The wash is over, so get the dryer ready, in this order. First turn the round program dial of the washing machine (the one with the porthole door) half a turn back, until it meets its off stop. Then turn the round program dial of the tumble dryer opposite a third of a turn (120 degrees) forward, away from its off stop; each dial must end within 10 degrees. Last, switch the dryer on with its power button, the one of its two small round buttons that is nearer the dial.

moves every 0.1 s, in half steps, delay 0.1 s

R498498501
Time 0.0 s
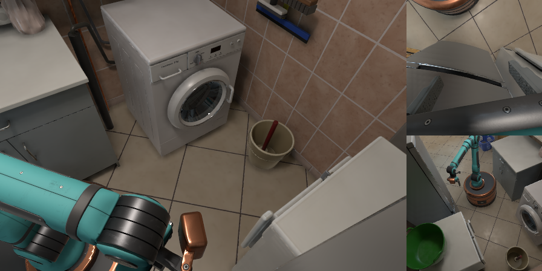C552 R480653279500600500547500588110

R501498518505502496500
R506498546510508493500
R513500584519512488500
R521502619528518483500
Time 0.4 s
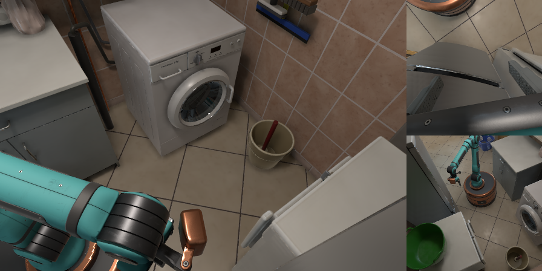C552 R481653282502600503548497588110

R528506642534520481500
R531510653537522483460
R533512659537522485460
R533514659538520487460
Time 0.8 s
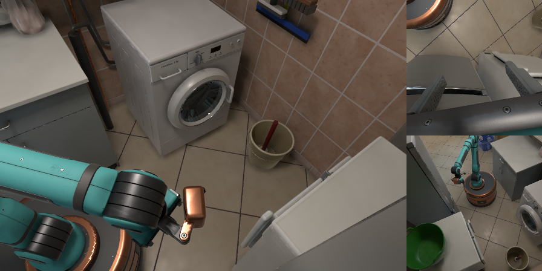C552 R485654303512598518556478580089

R533516659538520489462
R533518659539518490500
R533518659538518495500
R533520657539516497500
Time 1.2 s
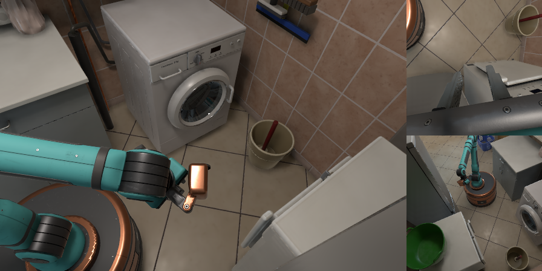C552 R491657328520592535562461568040

R533522657538514501500
R532524655537512504500
R532526655536510508500
R530526656534508511500
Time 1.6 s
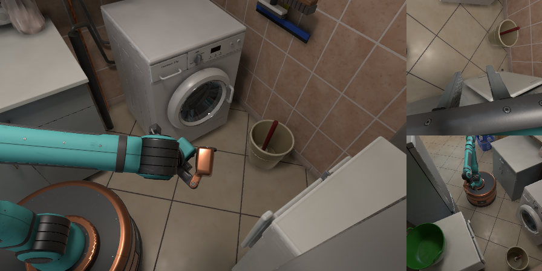C552 R496661352522584550567450555040

R529528654534506515500
R529528654532504517500
R527530653531502520500
R527530653531498520500
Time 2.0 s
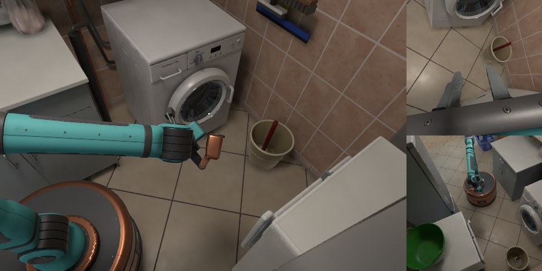C552 R500665372519577561572447545040

R527530653530496522500
R527532653528496523500
R525534651526494525500
R525534651525494526500
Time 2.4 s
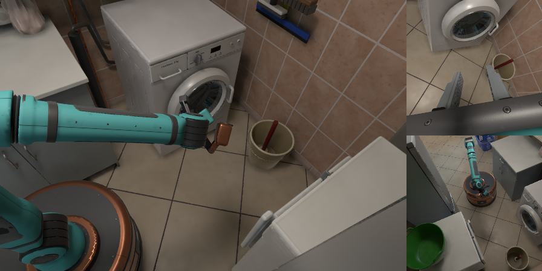C552 R505670399508567573578450537040

R522534650523492527500
R524532649523490527500
R521534648523488527500
R521534648523488527500
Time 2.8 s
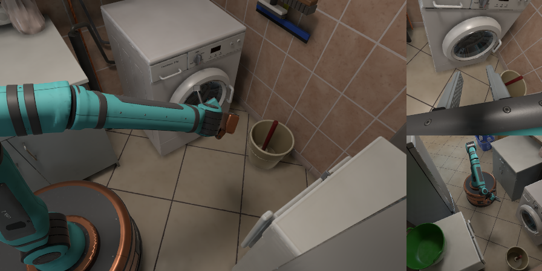C552 R508675419498560580583457535040

R520534649521488527500
R518534649521488527500
R515534648519486530500
R515536648519486530500
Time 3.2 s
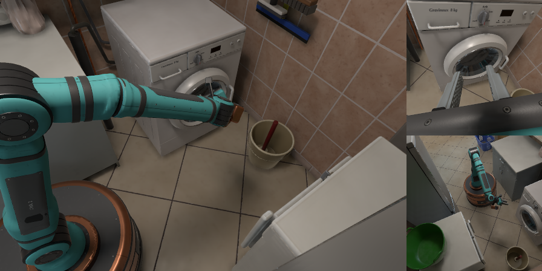C552 R511681442484550585586465536040

R513536648519484530500
R511536647519484530500
R507534648520484532500
R502534648520482532500
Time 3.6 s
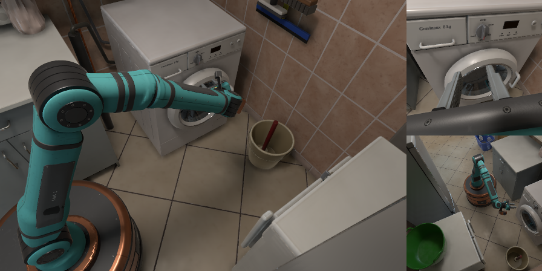C552 R514687467468536588588477541040

R498534647520482534500
R494534646519480534500
R485530644519478536500
R474528643519478536500
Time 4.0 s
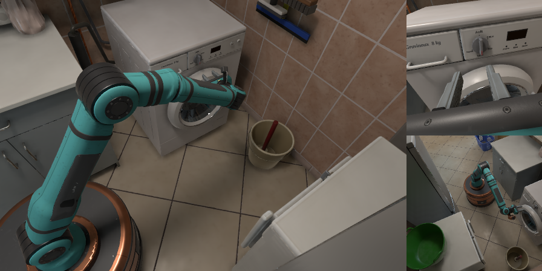C552 R514693490455521587587488548040

R468524629519478534500
R462516603517482530500
R468508568513486521500
R478502538
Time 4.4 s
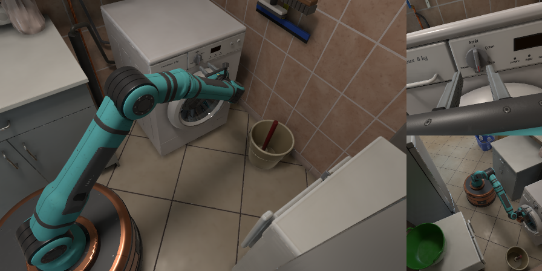C552 R509697510443504582582498558040

hold
hold
hold
hold
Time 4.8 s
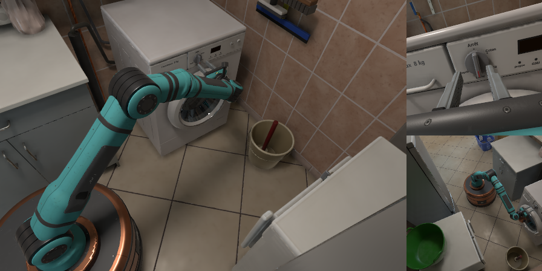C552 R507697513441500580580500559040

hold
hold
R498496499
R498494499
hold
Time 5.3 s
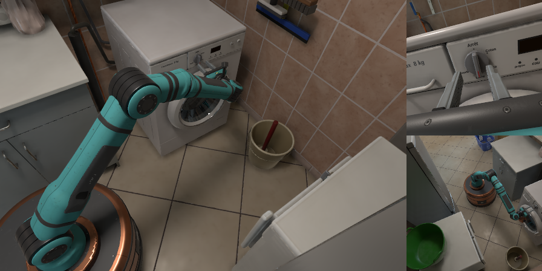C552 R507697513441500580580500559040

hold
R498496499
hold
hold
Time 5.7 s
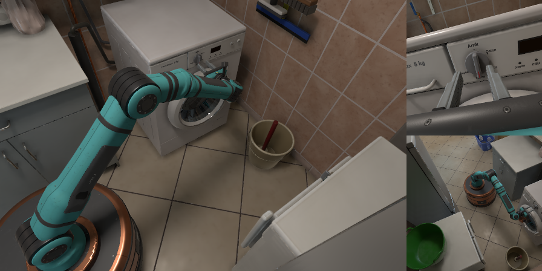C552 R507697513441500580580500559040

R491498513500500500484
R485500525
R478502538
R477502540
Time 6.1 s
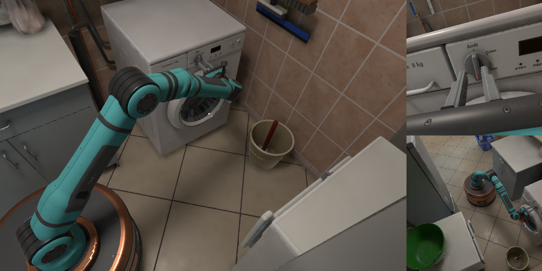C552 R506697515441500580580500559024

R479500534502502499500
R481498527
R484498517
R489498512
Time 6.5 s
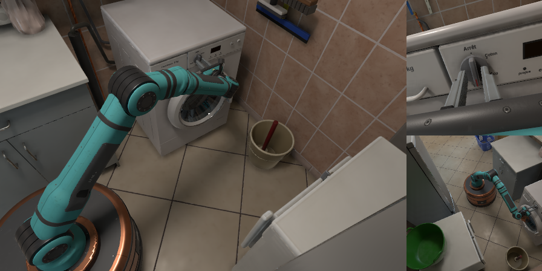C552 R503698520441500581581500559024

hold
hold
R498496501500500500476
hold
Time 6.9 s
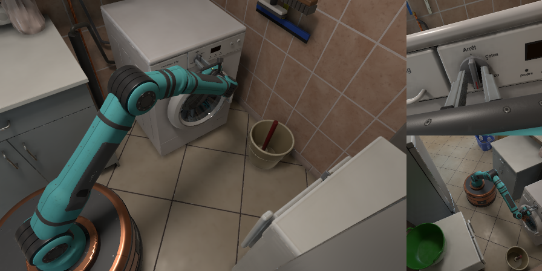C552 R502698521441500581581500559024

hold
hold
R498496499503500497500
R498496499519500473500
R496496499540500446500
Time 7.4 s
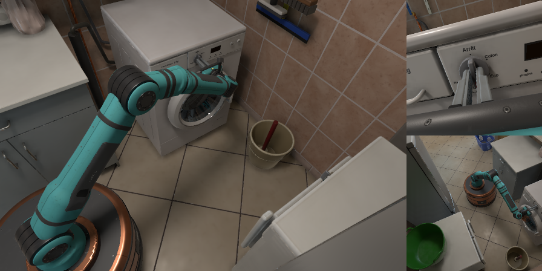C552 R502698522441500581581499559009

R496496499560500415500
R496496499577500395500
R496496499586500382500
R498496499590500377500
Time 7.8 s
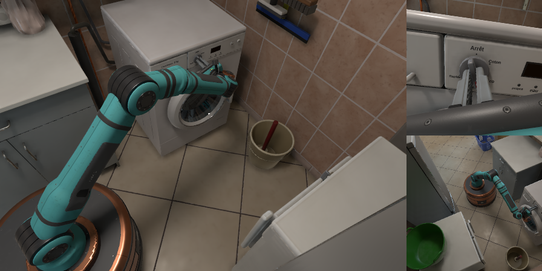C552 R502698522441500581573457553009

R498496499590500375500
R498496499592500374500
R496496499592498374500
R496496499592498374500
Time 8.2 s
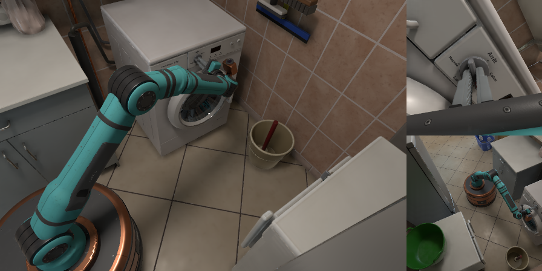C552 R502698522441500581532408524009

R496496499592498374500
R496496499592498374500
R496496499592498374500
R496496499589498379500
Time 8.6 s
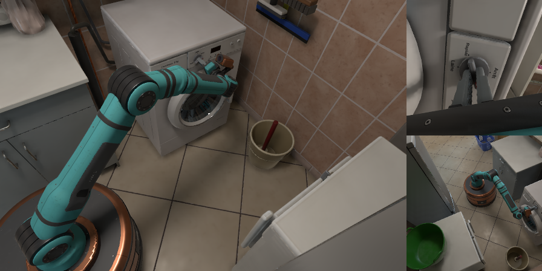C552 R502698522441500581459413471009

R496496499580498392500
R496496499567498409500
R496496499552498430500
R496496499539498449500
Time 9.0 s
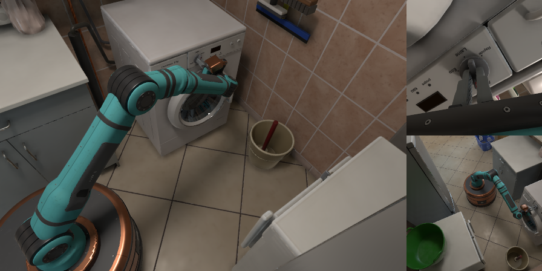C552 R502698522441501581423470444009

R496496499526498463500
R496496499520498475500
hold
R496496499506498492500
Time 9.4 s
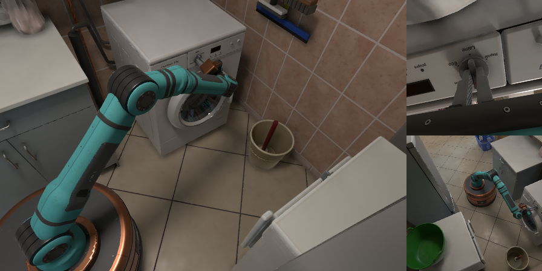C552 R502698522441501581419500441009

hold
hold
hold
hold
R498496499500500500500
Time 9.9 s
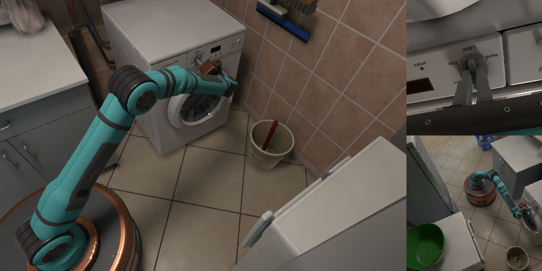C552 R502698522441500581419501441009

hold
hold
hold
R498496499501500498515
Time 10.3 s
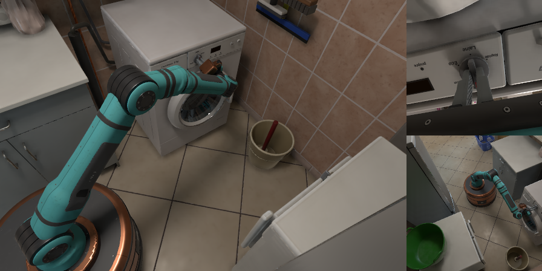C552 R502698522442501581419500442009

hold
hold
R498498501500500500500
R501498496501500496516
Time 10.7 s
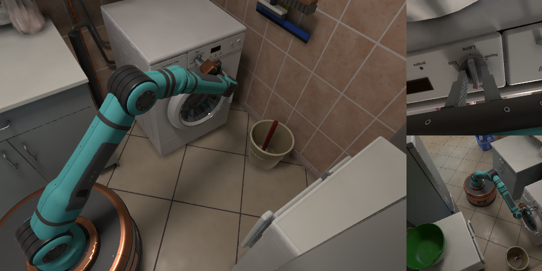C552 R502698522442501581419501442024

R508500485497504484500
R521502471492508473500
R532504459487514464500
R541506450482520460500
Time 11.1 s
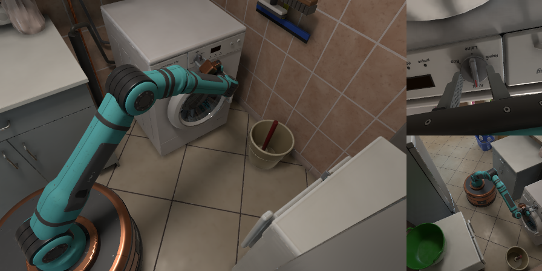C552 R504698519444507582418507443040

R548508444479522458500
R552506436479522456500
R557506433476522455500
R558508430476522455500
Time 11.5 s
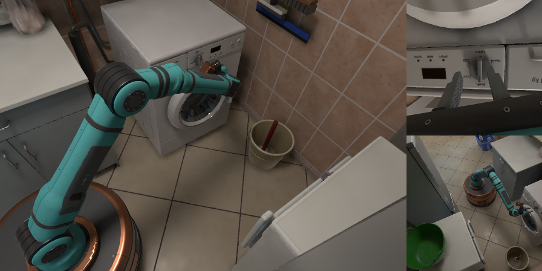C552 R512700511457526586415520451040

R562506427474522456500
R564506422474522456500
R566506420472522456500
R565504418472522456500
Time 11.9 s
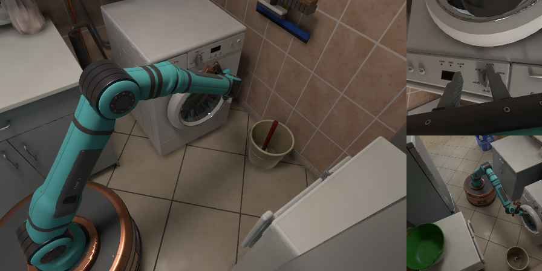C552 R522701500476546586416535458040

R569504417471520459500
R572504414471520459500
R574504411469520459500
R573504409469520459500
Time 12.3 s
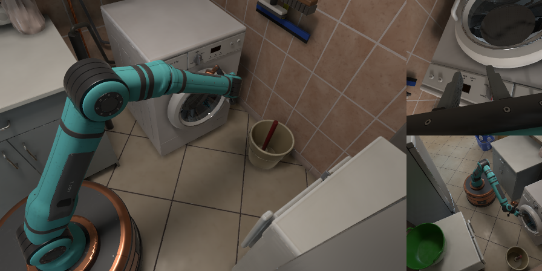C552 R533703487497561579421547461040

R574502407467520460500
R576502406467520460500
R578502404465520460500
R575502402464520463500
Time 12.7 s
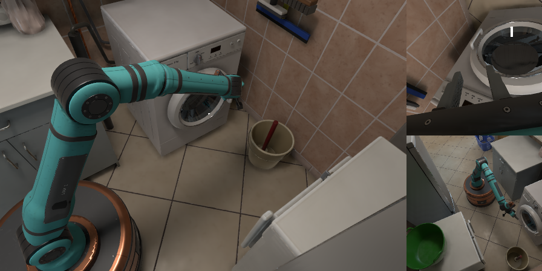C552 R545704473518572567428556460040

R576500400462520463500
R576500400462518465500
R578500399461518466500
R578498399459518466500
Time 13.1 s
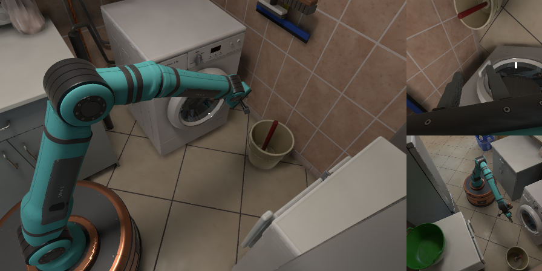C552 R557704457539578550435561455040

R578498397457520469500
R578496397457520469500
R575496396456520471500
R576496398456520471500
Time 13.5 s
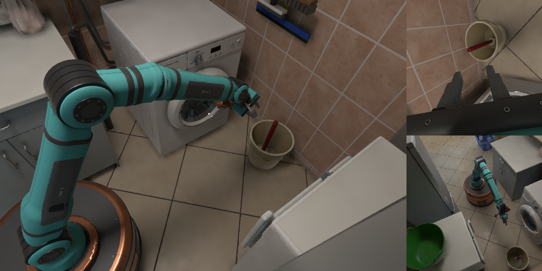C552 R569705442555579528441561447040

R575494396455520474500
R575494396453520475500
R573492397453522476500
R571494397452522479500
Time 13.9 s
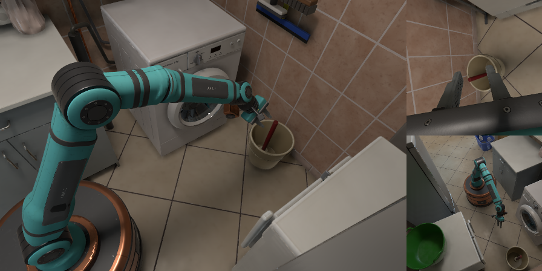C552 R581705426567574504443555439040

R570492400452522479500
R568490400451522481500
R564492401451522481500
R562490402449522484500
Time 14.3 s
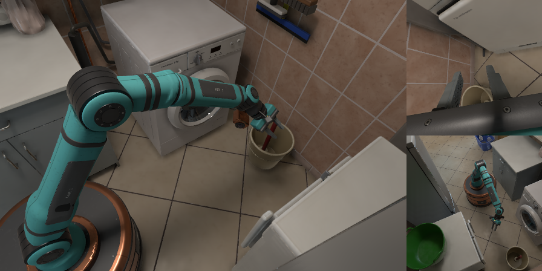C552 R592704411573565480442545432040

R561490404449522484500
R558490407450524486500
R555490411450524486500
R553488413450524488500
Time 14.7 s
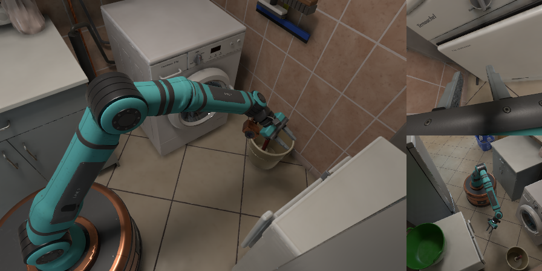C552 R602703397574550456437531429040

R552488416450524488500
R549488419450524488500
R546488424451524490500
R543488427451524490500
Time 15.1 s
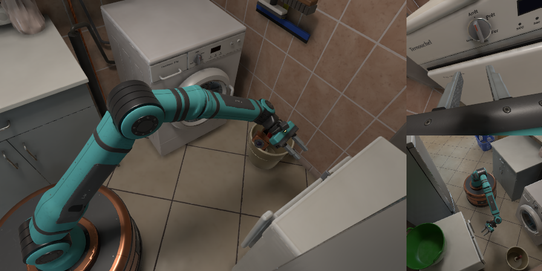C552 R609702385571535439431519430040

R539486430450524492500
R532488438456522492500
R521490460469516495500
hold
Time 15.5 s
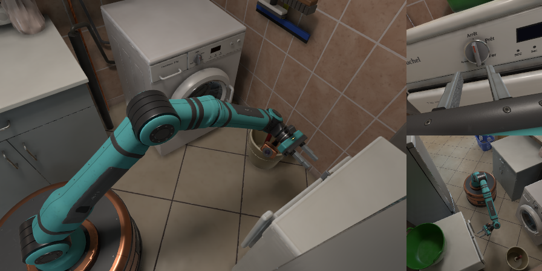C552 R617700374563512423423503437040

hold
hold
hold
R507496483495502497484
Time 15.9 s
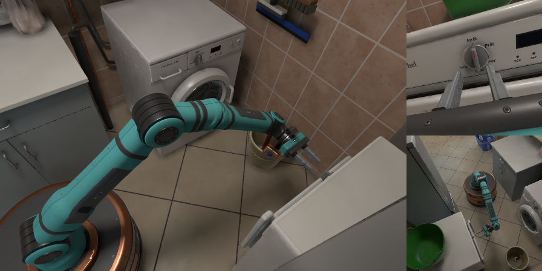C552 R618700372561507421421501439040

R516494468493502496500
R524494453490504495500
R527492450490504495500
R525492457492504494500
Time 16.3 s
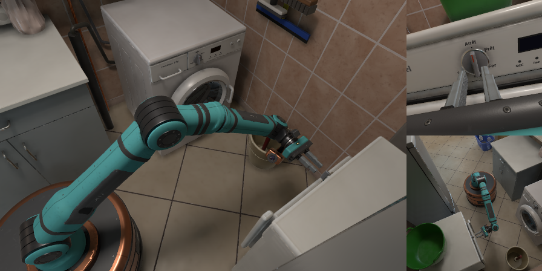C552 R620700367560503420420500440024

R521494465
R513494475
hold
R502496493
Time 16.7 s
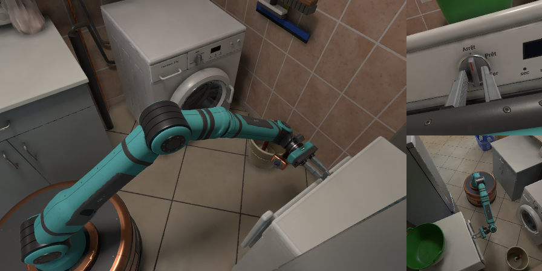C552 R624699362559500419419500441024

hold
R499496498498500501476
hold
hold
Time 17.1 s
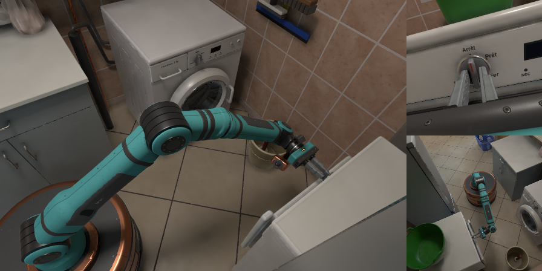C552 R624699362559500419419500441009

R498496499500500500500
R498496499511500486500
R498496499528500460500
R498496499550500431500
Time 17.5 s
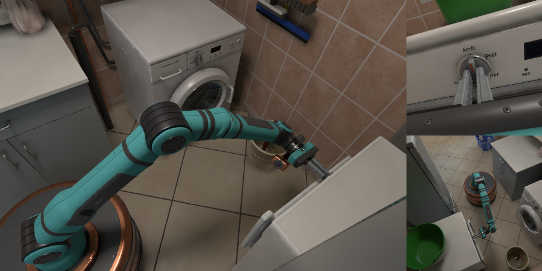C552 R624699362559500419419503441009

R498496499569500404500
R498496499581500388500
R498496499587500380500
R498496499590500375500
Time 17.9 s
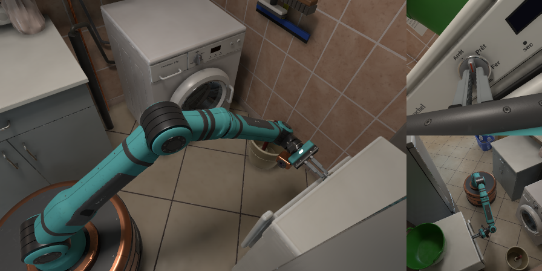C552 R624699362559500419435560453009

R498496499592498374500
R498496499590498375500
R498496499585498380500
R498496499577498393500
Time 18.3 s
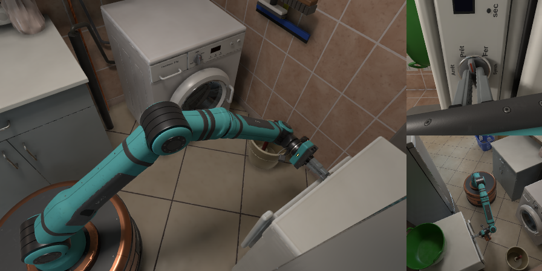C552 R624700361558500419491599494009

R498496499563498412500
R498496499546500436500
R498496499528500462500
hold
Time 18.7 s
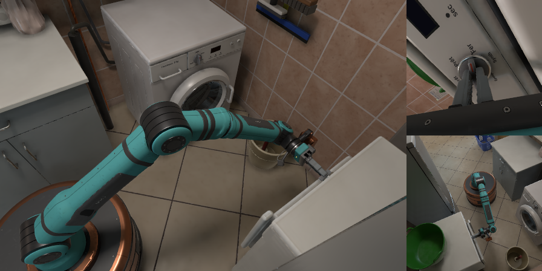C552 R624700361559500419536590526009

hold
R498496499501500498500
hold
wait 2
R498496499500500500515
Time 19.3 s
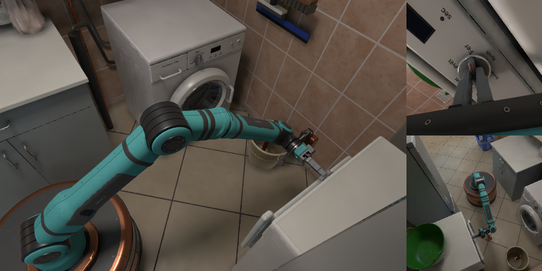C552 R624700361559500419540587529009

hold
hold
hold
R489496505
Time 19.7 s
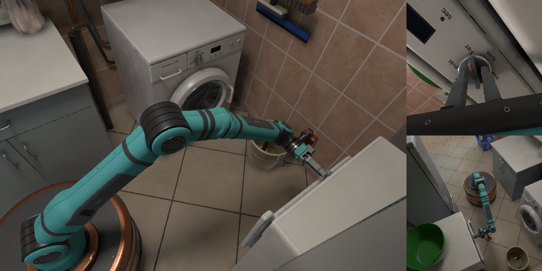C552 R624700361559500419540587529024

R473494514
R444494515
R411490504
R387490484
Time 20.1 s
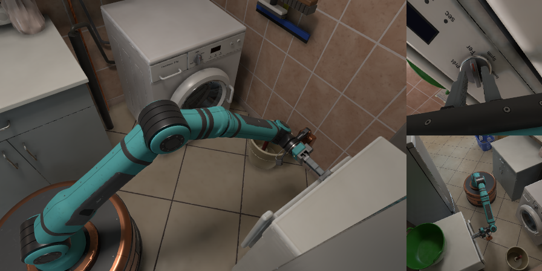C552 R621700363559500419540587529024

R375490460500500500500
R376490443500500500476
R381490429
R384490420
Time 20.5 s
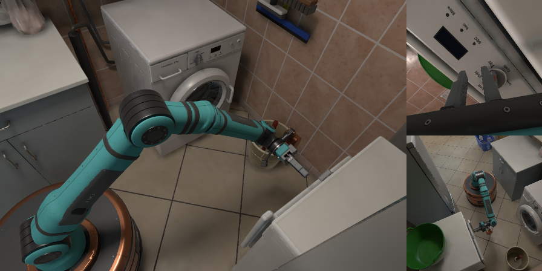C552 R604698359559500419540587529018

R388490412
R395490406
R403490400
R421492403
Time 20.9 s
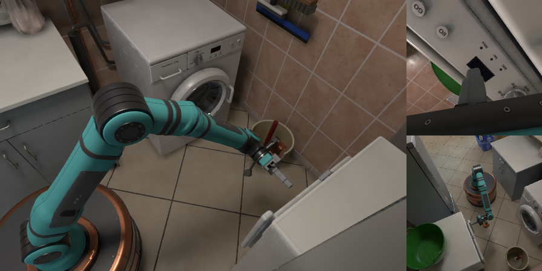C552 R587697346560500420540587529000

R444492412
R467494433
hold
R492498481
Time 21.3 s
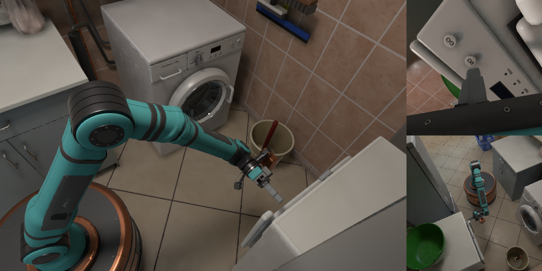C552 R577696332559500420540587529000

hold
hold
hold
hold
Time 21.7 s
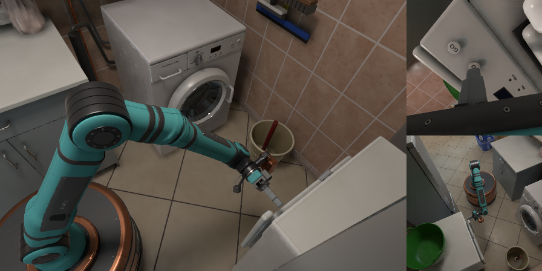C552 R576697330559500419540587529000

R499496496
R502496493
R505496490
R507496488
